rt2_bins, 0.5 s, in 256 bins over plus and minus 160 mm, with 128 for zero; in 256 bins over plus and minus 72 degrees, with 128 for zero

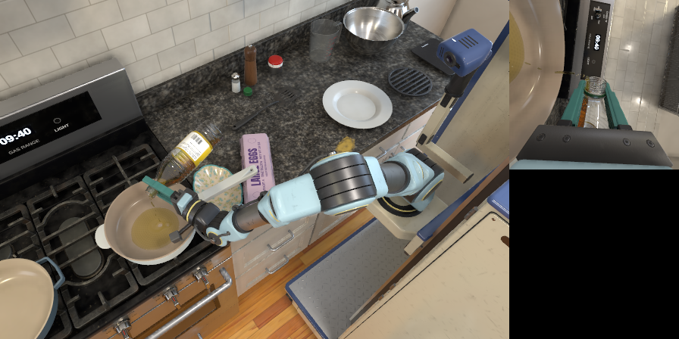R 742 -533 1104, 38 -93 1, 5 3 100, 33. Camera 811 48 1895, -34 -47 -82, -81 58 0

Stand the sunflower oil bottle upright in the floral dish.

0 107 122 150 141 97 125 255
